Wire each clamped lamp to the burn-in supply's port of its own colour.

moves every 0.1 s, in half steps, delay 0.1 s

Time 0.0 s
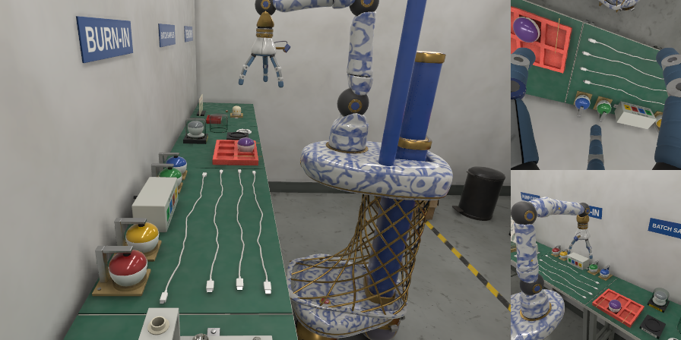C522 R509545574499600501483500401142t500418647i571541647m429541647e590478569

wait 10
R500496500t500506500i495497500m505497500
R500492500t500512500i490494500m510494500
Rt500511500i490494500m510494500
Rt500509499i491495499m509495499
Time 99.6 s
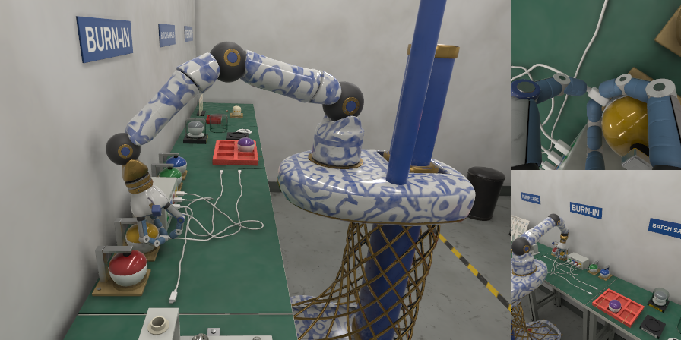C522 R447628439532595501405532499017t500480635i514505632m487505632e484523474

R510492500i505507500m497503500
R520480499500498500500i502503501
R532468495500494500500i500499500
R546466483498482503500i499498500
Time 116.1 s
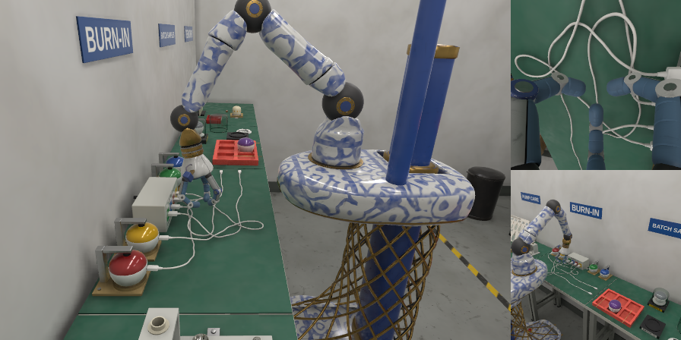C522 R469621477521597491421522557028t500478632i520511633m481511633e498493495

R518502605505532503500
R519504603505532503500
R519504606507532505500
R519504606507530505500
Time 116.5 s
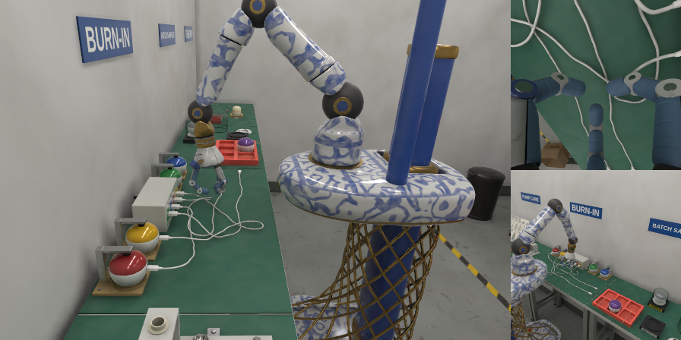C522 R473622499516598490436518575028t500478632i520511633m481511633e502490505

R519504606505530503500
R518504605505532503500
R518504605505532503500
R518504605507532505500
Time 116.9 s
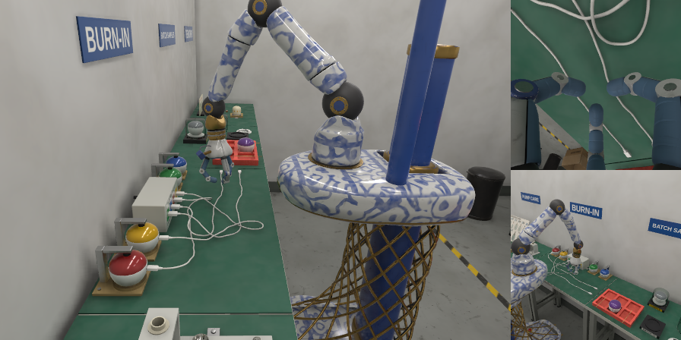C522 R477623522510599490455514588028t500478632i520511633m481511633e506490516

R519504603507532505500
R519504603505532503500e522508552
R519508603505530503500
R519514606505528503500
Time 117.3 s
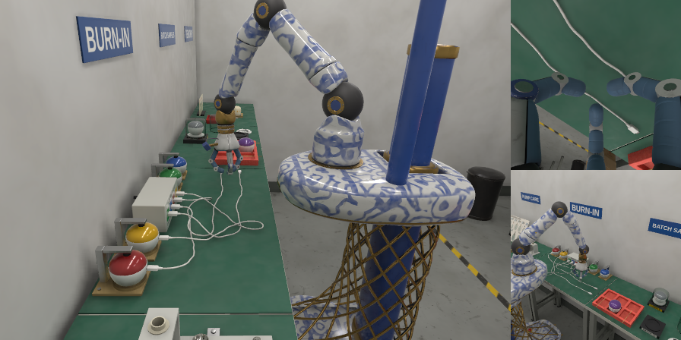C522 R480624545505599491477510597028t500478632i520511633m481511633e511491527

R518522600505524503500
R517530595505520503500
R516532582505514503500
R512526564503510502500
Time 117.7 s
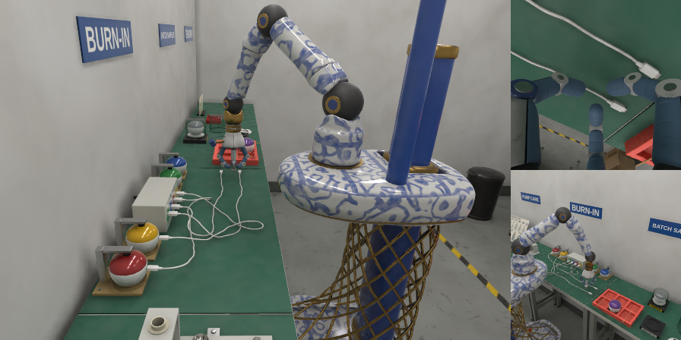C522 R484628563502600493492507599028t500478632i520511633m481511633e513497538

R508518545502506501500
R505512528502504501500
R503506514
hold
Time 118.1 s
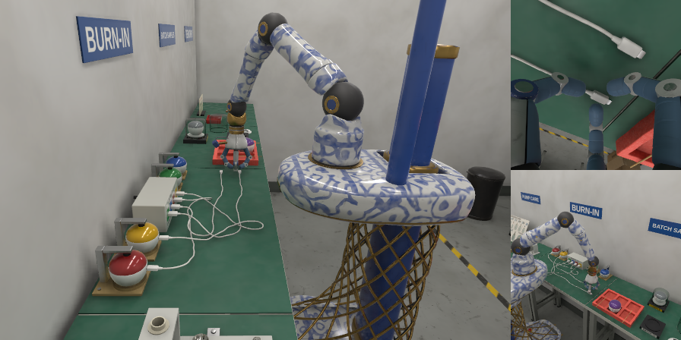C522 R486633574501600494497506600028t500478632i520511633m481511633e514502544

R500500500
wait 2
R504502501
R508504503
R509506504500498500500
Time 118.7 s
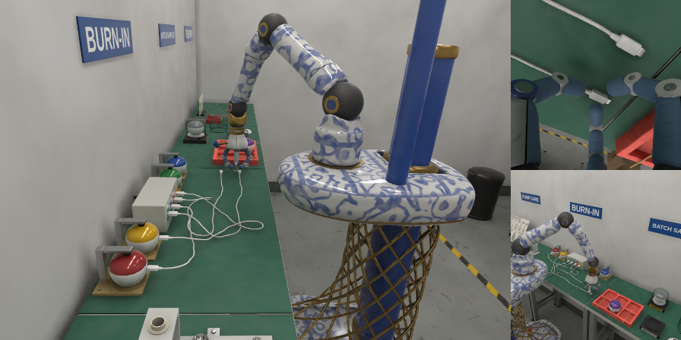C522 R487633575501600495497505600028t500478632i520511633m481511633e515503545

R508506503
R509506501500498500500
R511506502
R508508503
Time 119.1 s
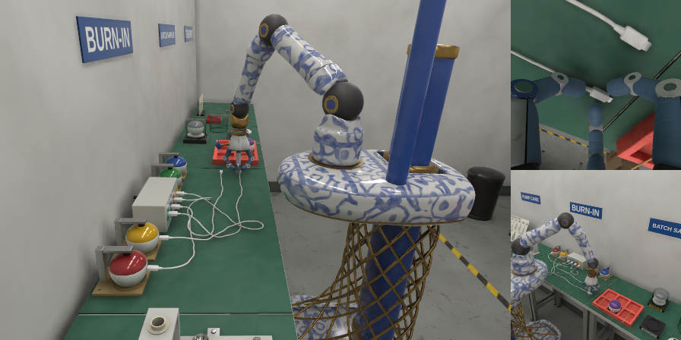C522 R489635575501600495496505600028t500478632i520511633m481511633e515503546

R503510502
R499510502
R500510500
R500512500
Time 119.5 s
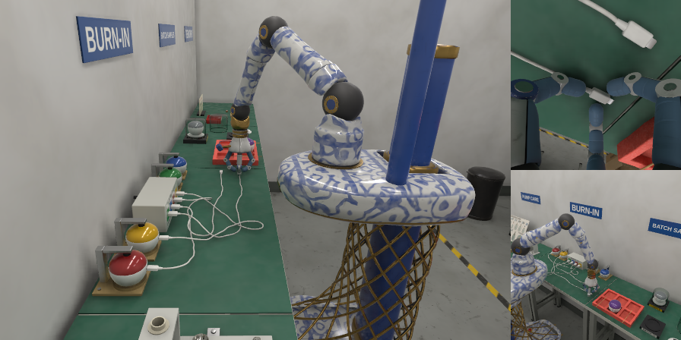C522 R489637576501600495496505600028t500478632i520511633m481511633e515505547

R500512500
R500498500
Ri499500501
Rt500499501
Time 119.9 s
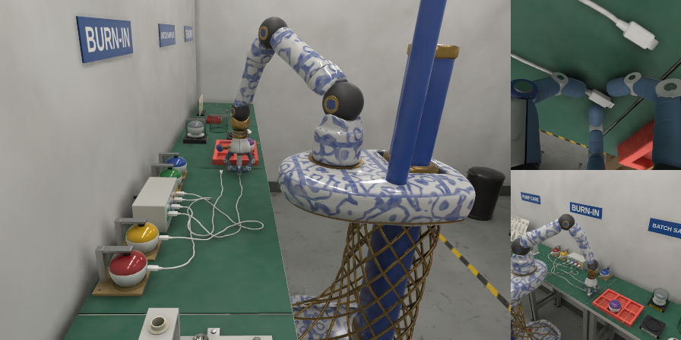C522 R489637576501600495496505600028t500478632i520511632m481511632e515505547

Rt500499501
hold
hold
R502502501t500502501i497498500m502498501
Rt500504500i495497499m507495500
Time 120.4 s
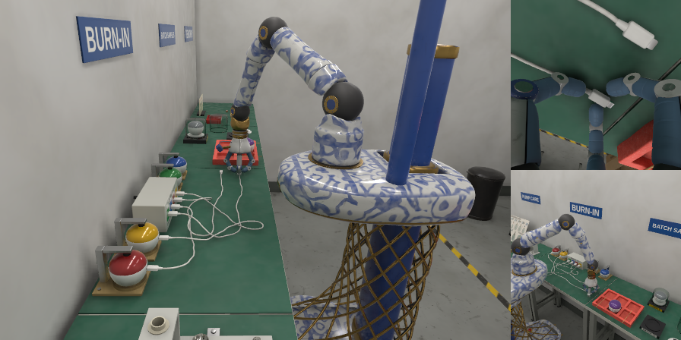C522 R489637576501600495496505600028t500478632i519511633m481511632e515505547

R500504500i495497500m504497500
R502506501t500499500i496497500m505497500
Ri496497500m501500500
R501506503t500501499i498499498m503499498
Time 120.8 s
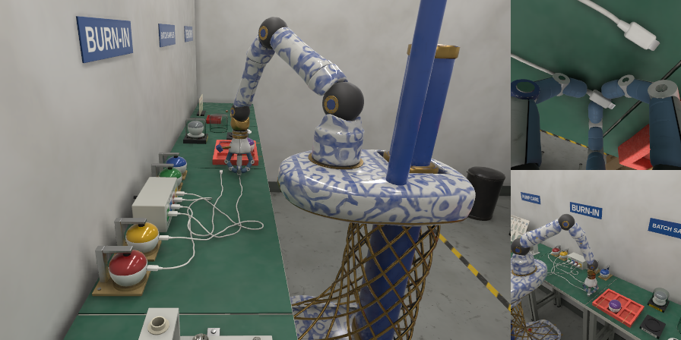C522 R489637576501600495496505600019t500479632i514508633m485508633e515505547

R502506501500498500500t500504499i496498497m506498497
Rt500505498i496498496m507497496
Rt500505499i496498497m506497497
hold
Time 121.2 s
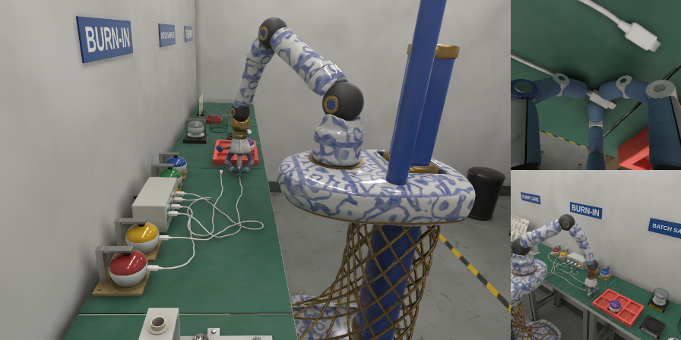C522 R489638576501600494495506600016t500480631i512506631m487507631e515506547

hold
R501498503502500501500
R501492503
R501486503t500504499m505497497
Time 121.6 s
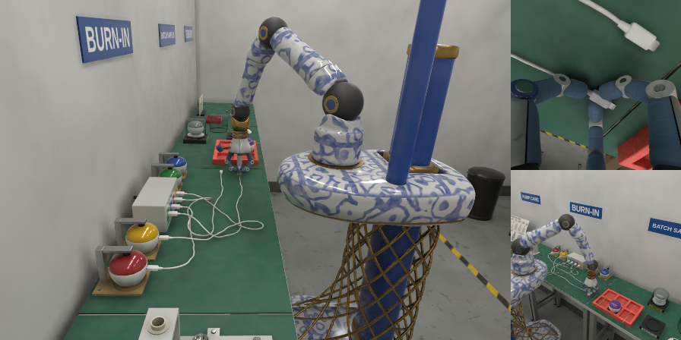C522 R489637576500600495495505600015t500481631i512506631m488507631e515505547

R502478501i495498498m506497497
R500470500t500504498
R499466502
R499468502t500505498
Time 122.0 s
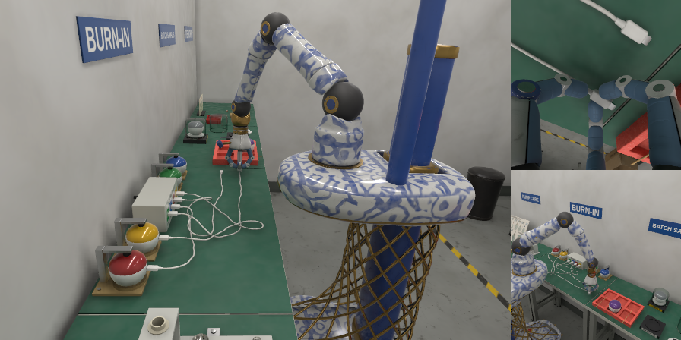C522 R489632576500600495495505600015t500482632i512506631m488507631e516502546

R500476500m506497497
R500486500
hold
hold
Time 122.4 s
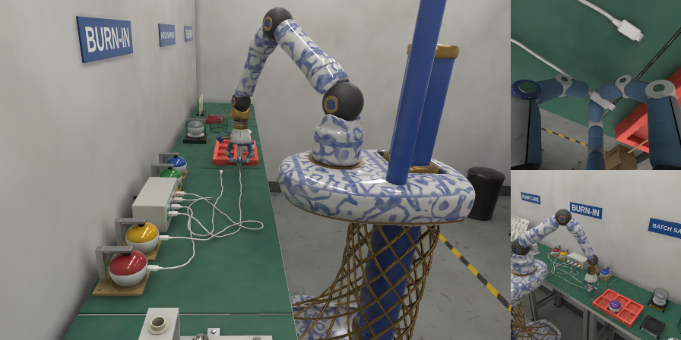C522 R489628576500600495495505600014t500482633i512506631m488507632e518498544

hold
R494488488498492499500
R486474478497484498500
R478462468496474495500
R474456460496466495500
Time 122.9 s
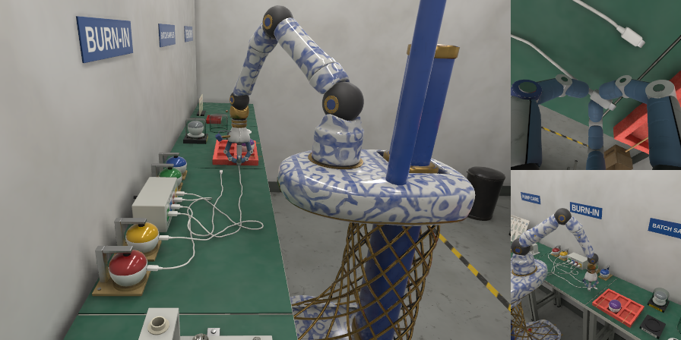C522 R488625574501600494490506599014t500482633i512506631m488507632e518497542

R472464456495464494500
R472478459493464495500
R473490462493464495500
R476498464495462494500
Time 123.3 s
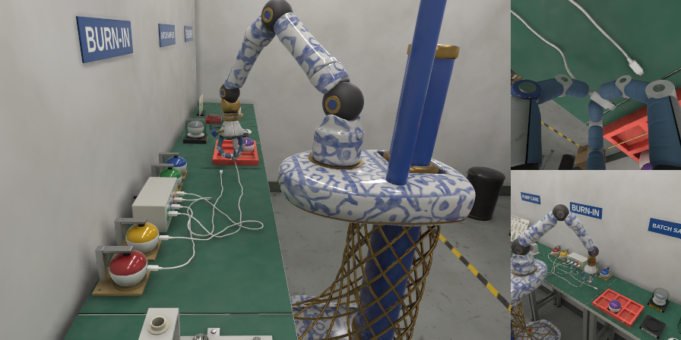C522 R482618565507599492465510593014t500482633i512506631m488507632e516493536

R476502464495462494500
R476502464493464495500
R478502465495464497500
R476502464495464497500
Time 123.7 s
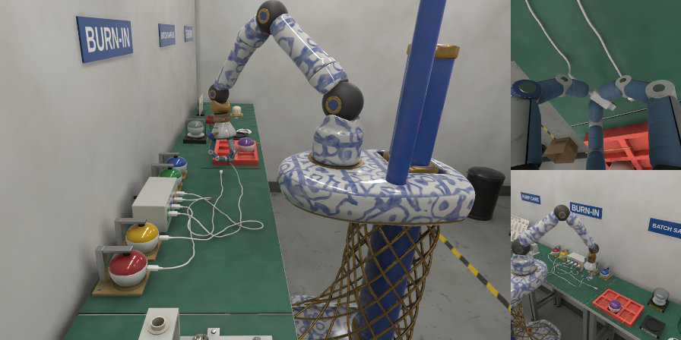C522 R477618557514599490441516580014t500482633i512506631m488507632e512495534

R476502464495464494500
R476502464495464494500
R476502464495464497500
R477502462495464497500
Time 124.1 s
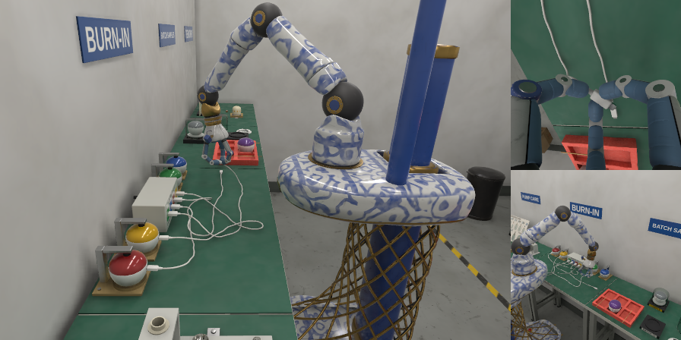C522 R472618550520598491423521560014t500482633i512506631m488507632e508497531

R477502462495462494500
R475502463495462494500
R476502464495464494500
R476504464495464497500
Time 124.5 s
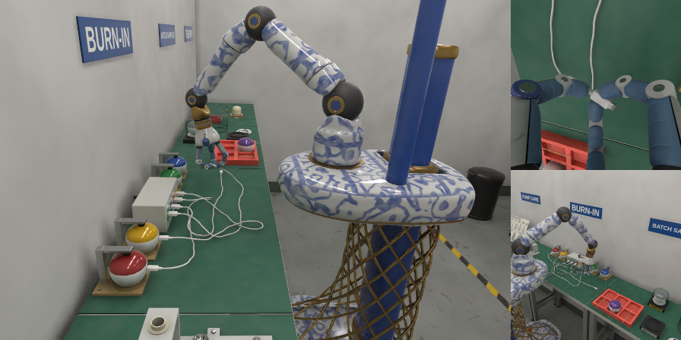C522 R468619543525597494412526539014t500482633i512506631m488507632e504499528

R468512466495464497500
R458520469496466495500e468540493
R452530479495472497500e465552498
R452536489497480498500e465554498
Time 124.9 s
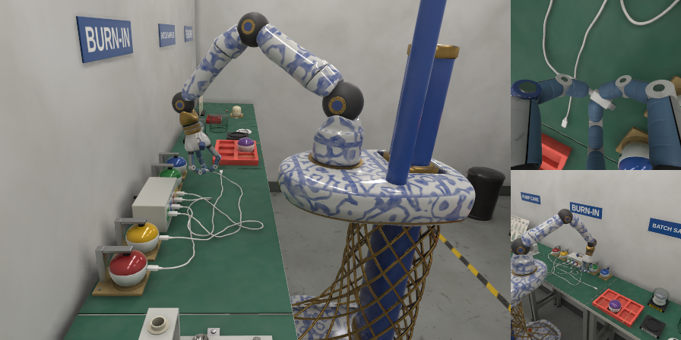C522 R461621535531595498405531510014t500482633i512506631m488507632e498505525

R462530496498488499500
R475520497500494500500
R488510499
hold
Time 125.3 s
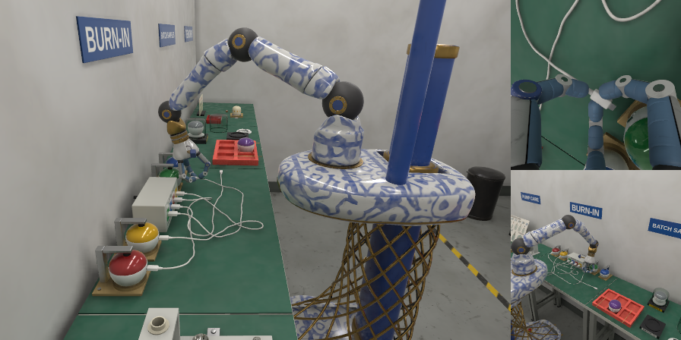C522 R452627533532595500405532500014t500482633i512506631m488507632e492515525

hold
hold
hold
R492498502
R484498501
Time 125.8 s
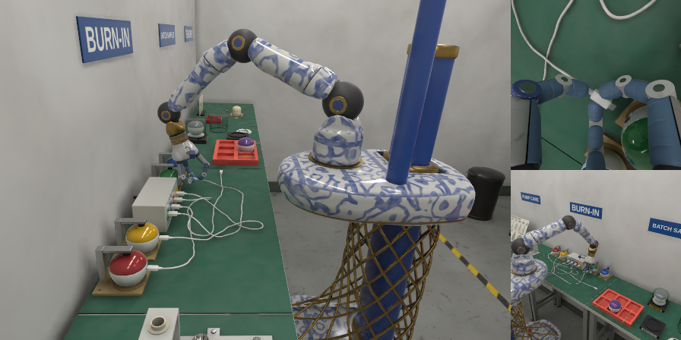C522 R452628533532595500405532500014t500482633i512506631m488507632e492515525

R482498502
R484498501
R487498501
R487498501
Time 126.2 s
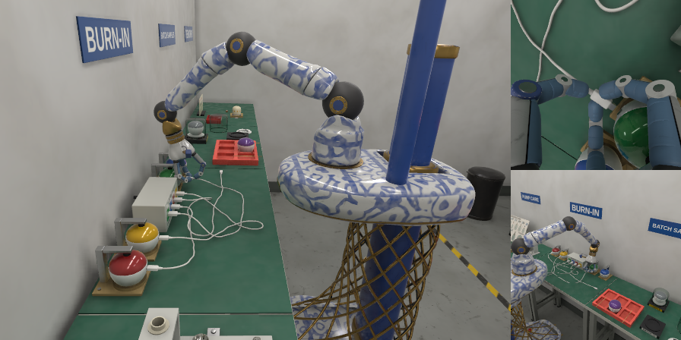C522 R448627534532595500405532500014t500482633i512506631m488507632e491517524

R492500502
R496504502
R499506504
R499506504
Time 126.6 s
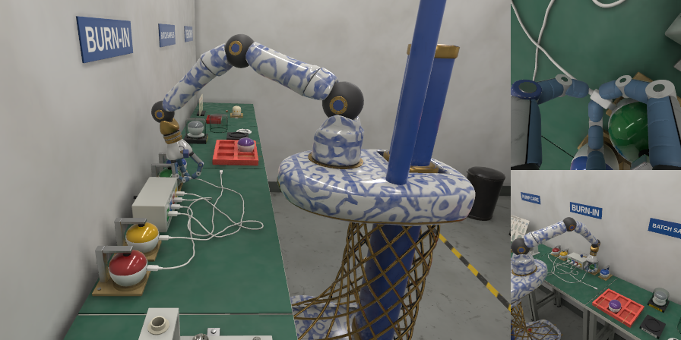C522 R447627534532595500405532500014t500482633i512506631m488507632e490519524

R498502503498500499500
R494500501
Rt500505497i493498497m506497497
R494498498
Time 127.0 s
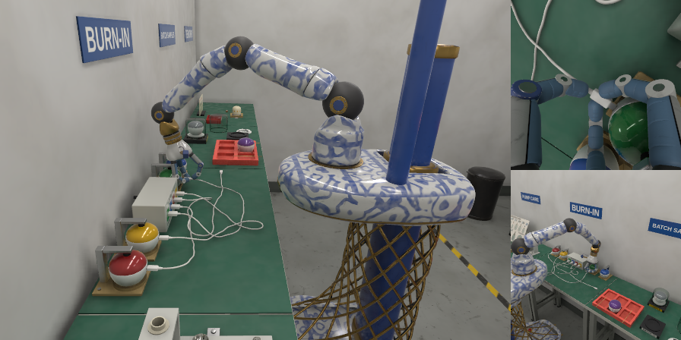C522 R447628535533595500405533500014t500482633i513505632m489506632e490520525

hold
hold
hold
R493498500t500510494i489496493m511495493
R488496499t500514490i484493488m516492488
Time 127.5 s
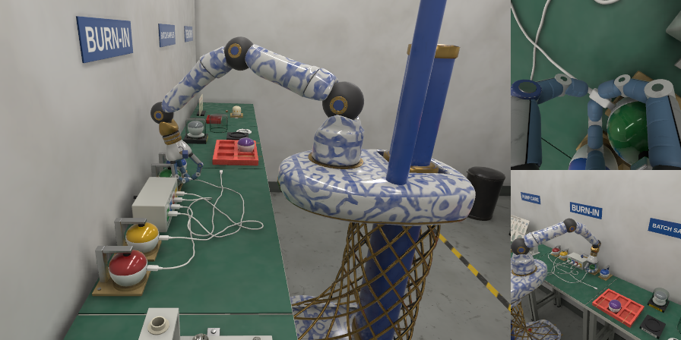C522 R446628534533594500406533500014t500481634i512505632m488506632e489521524

R486496500t500516489i482492486m518491486
R484494499
R481492499i481493486
R481492499t500517488m518491485
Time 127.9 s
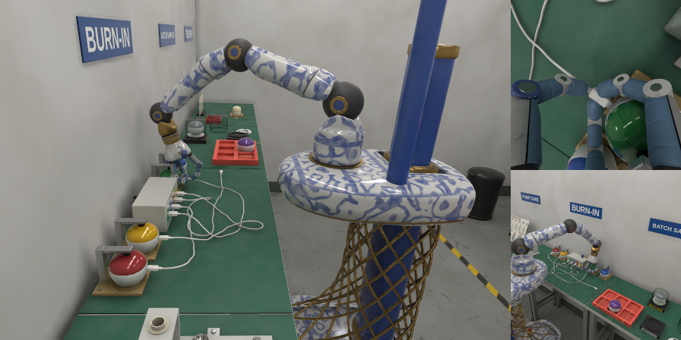C522 R445628535533594500406533500013t500481635i512503632m489504632e489522524

hold
R484492499t500518488i482494486m517493486
Rt500517489i483495488m517493488
Rt500516490i484496489m516494489
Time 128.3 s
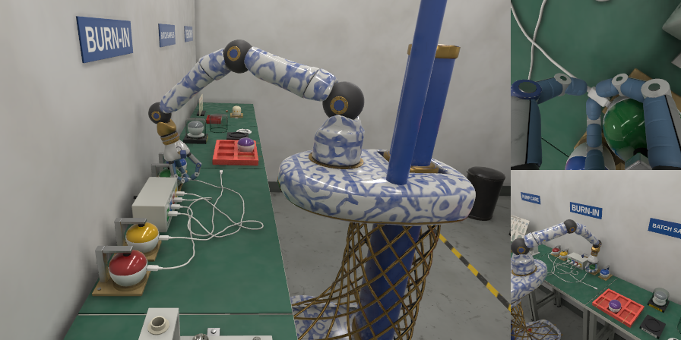C522 R445628535534594500406534500013t500480636i512502633m489503633e489523524

Rm515495490
R484490499i485496489
R482490498t500516490i485497490m514495490
R480490498i486497490m514496490
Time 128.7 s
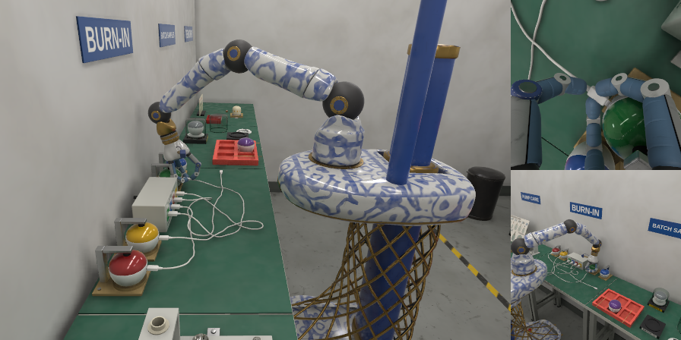C522 R445628535533594500406533500014t500479637i512501634m489503634e489523524

R480490498t500515490i486498491m513496491
R481490499t500515490i487498491m513497491
Rt500514491i488498492m512497492
hold
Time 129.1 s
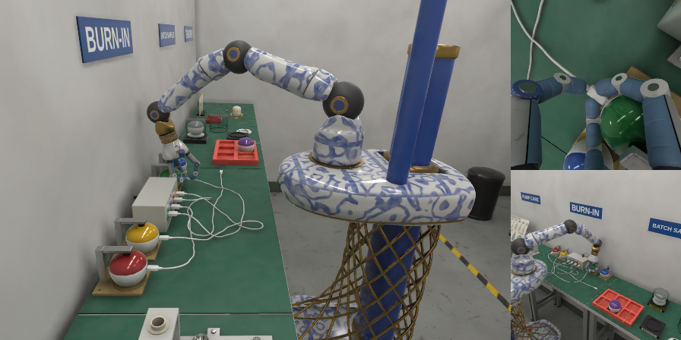C522 R444628534534594500406534500014t500479637i512502634m489502634e488523524

Ri489499493m511498493
Rt500513492i490498493m510498493
R488492499t500510493i494500495m506500495
R494492498t500504495i502504497m498504497
R498494499t500499496i507507498m493507498
R500494500i507508499m493508499
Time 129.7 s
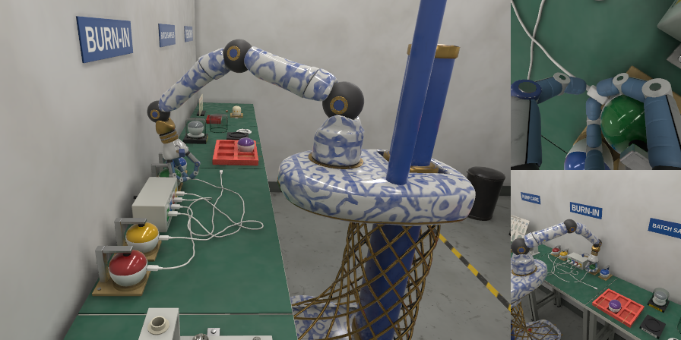C522 R444627534533594500406533500017t500479636i513503633m487504633e489522524

R503496499t500500496i507508500m494507500
R508494498i504507500m497503500
R520480502t500500499i503506500
R532466507502504501500i500501500
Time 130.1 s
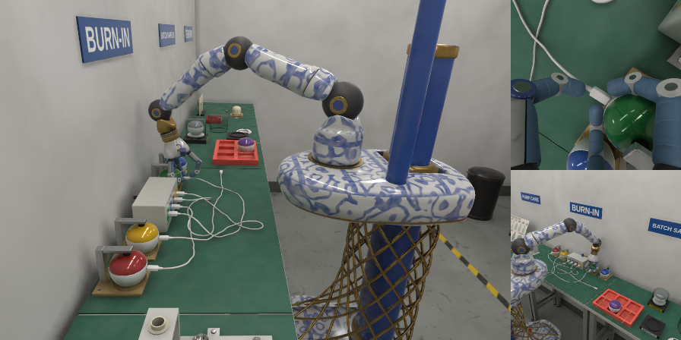C522 R445626534532595500405532499029t500478632i520512632m481512632e489520524

R545468519503518502500t500500501i499498500
R551478532505530503500i498498500
R550488540505538503500
R544494538504538505500
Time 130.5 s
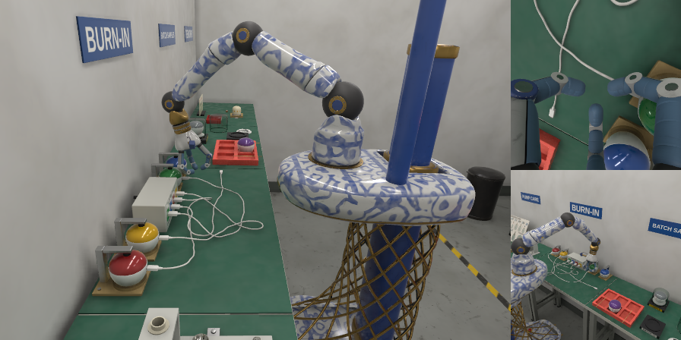C522 R454620539530595498406530515029t500478633i520512632m481511632e495510526

R534500535504536505500
R525502534505538503500
R514502532505538503500
R508502530505538506500
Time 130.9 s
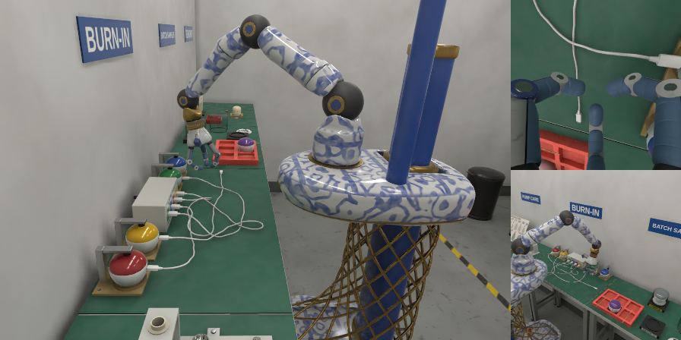C522 R461620546525596493411526539029t500478633i519512632m481511632e501505530

R507504529505538506500
R508504527505536503500
R507504529505536503500
R507504529505538506500
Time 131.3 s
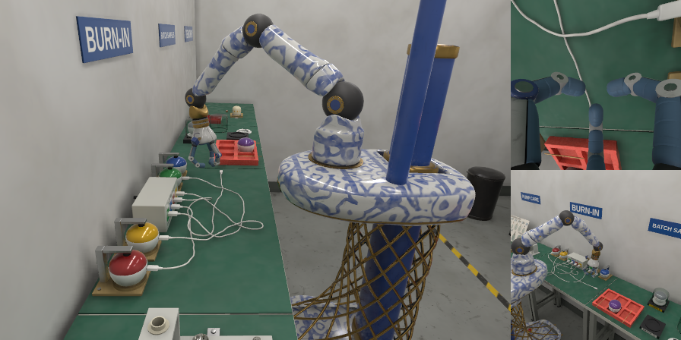C522 R462621553519598491427521565029t500478633i519512632m481511632e503504533

R507504529505538506500
R507504529505536506500
R507504529507536505500
R508504527507538505500
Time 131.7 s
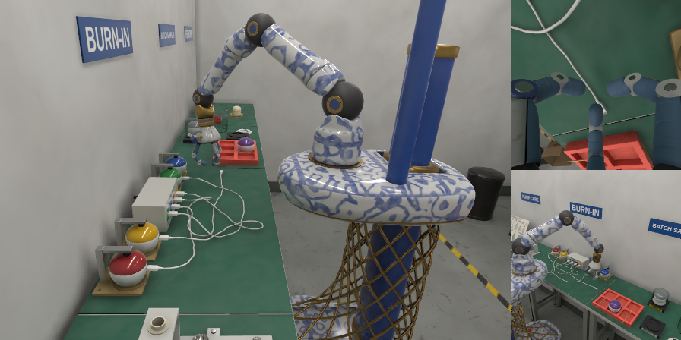C522 R464622559512599490447515584029t500478633i519512632m481511632e505503535

R506504526505538506500
R507506529505536506500
R508510530505536506500e510504514
R510518531505536503500e509508516
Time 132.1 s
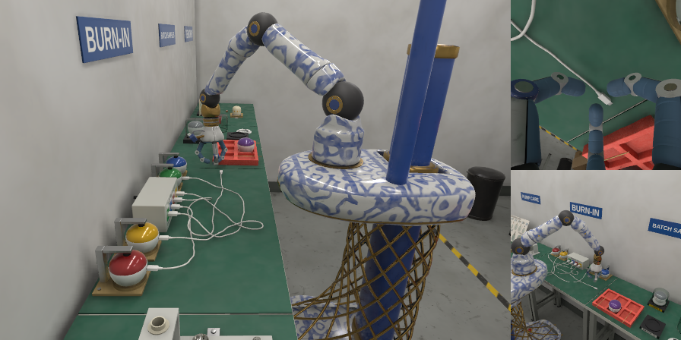C522 R465623564506599491468510594029t500478633i519512632m481511632e506503536

R511528530505530503500
R511538527505524503500
R510536521502518504500
R507526515501510503500
